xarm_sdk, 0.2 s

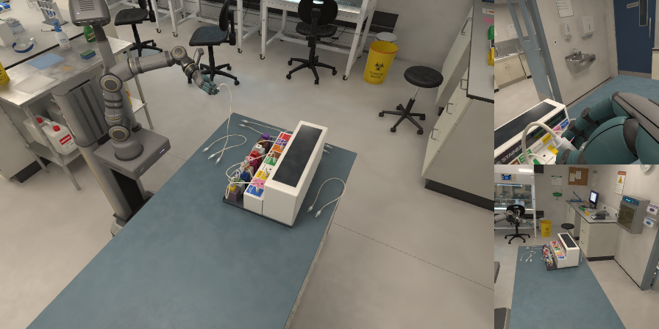R 510 210 1280, 75 35 -56, 43 -90 0, 8, tips 13 27 105, 20 48 106, 6 48 105. Base. Camera 1165 -690 1977, -34 60 -72, 87 48 -1
arm.set_servo_cartesian([510.0, 210.0, 1280.3, 179.8, -55.6, 25.7])
arm.set_gripper_position(87)
arm.move_thumb(12.9, 27.3, 104.7)
arm.move_index(19.6, 48.4, 105.6)
arm.move_middle(6.2, 48.0, 105.1)
base.move(0.0, 0.0, 0.0)

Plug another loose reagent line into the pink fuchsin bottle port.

arm.set_servo_cartesian([510.5, 211.7, 1335.4, 179.3, -61.7, 26.1])
arm.set_gripper_position(0)
arm.move_thumb(15.3, 45.5, 97.9)
arm.move_index(18.9, 40.6, 102.7)
arm.move_middle(5.0, 39.5, 100.8)
